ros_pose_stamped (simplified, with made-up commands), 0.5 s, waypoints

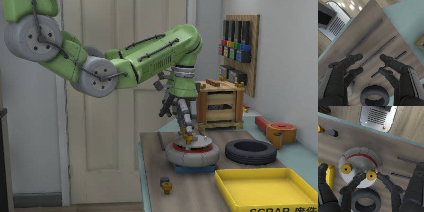R 461 24 125, -6 -2 -100, -27 96 0, 126, tips 19 -99 131, 18 104 128, -18 19 149, -18 -19 148. L 489 226 119, -1 0 -100, 71 70 0, 39, tips 18 28 147, 18 -27 146, -18 -27 147, -18 27 146. Base. Camera 275 -1089 442, 11 97 -22, 99 -11 1
right_pose: {position: {x: 0.4608, y: 0.0239, z: 0.1254}, orientation: {x: 0.137, y: -0.990, z: 0.004, w: 0.033}}
right_gripper: {position: 0.1261}
right_thumb: {thumb_x: 0.0188, thumb_y: -0.0988, thumb_z: 0.1308}
right_index: {index_x: 0.0184, index_y: 0.1039, index_z: 0.1280}
right_middle: {middle_x: -0.0184, middle_y: 0.0194, middle_z: 0.1486}
right_ring: {ring_x: -0.0184, ring_y: -0.0186, ring_z: 0.1482}
left_pose: {position: {x: 0.4890, y: 0.2264, z: 0.1190}, orientation: {x: -0.387, y: -0.922, z: 0.001, w: 0.003}}
left_gripper: {position: 0.0389}
left_thumb: {thumb_x: 0.0183, thumb_y: 0.0277, thumb_z: 0.1469}
left_index: {index_x: 0.0184, index_y: -0.0272, index_z: 0.1465}
left_middle: {middle_x: -0.0184, middle_y: -0.0268, middle_z: 0.1465}
left_ring: {ring_x: -0.0184, ring_y: 0.0273, ring_z: 0.1464}
base: {forward: 0.0000, left: 0.0000, turn_left: 0.000}

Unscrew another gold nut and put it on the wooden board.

right_pose: {position: {x: 0.4747, y: 0.0110, z: 0.1249}, orientation: {x: 0.679, y: -0.734, z: 0.020, w: 0.027}}
right_thumb: {thumb_x: 0.0188, thumb_y: -0.0990, thumb_z: 0.1306}
right_index: {index_x: 0.0184, index_y: 0.1050, index_z: 0.1269}
right_middle: {middle_x: -0.0184, middle_y: 0.0098, middle_z: 0.1460}
right_ring: {ring_x: -0.0184, ring_y: -0.0097, ring_z: 0.1460}
left_pose: {position: {x: 0.4887, y: 0.2261, z: 0.1192}, orientation: {x: -0.388, y: -0.922, z: 0.000, w: 0.003}}
left_gripper: {position: 0.0391}
left_thumb: {thumb_x: 0.0183, thumb_y: 0.0278, thumb_z: 0.1471}
left_index: {index_x: 0.0184, index_y: -0.0277, index_z: 0.1462}
left_middle: {middle_x: -0.0184, middle_y: -0.0279, middle_z: 0.1461}
left_ring: {ring_x: -0.0184, ring_y: 0.0277, ring_z: 0.1465}
base: {forward: 0.0000, left: 0.0001, turn_left: 0.000}
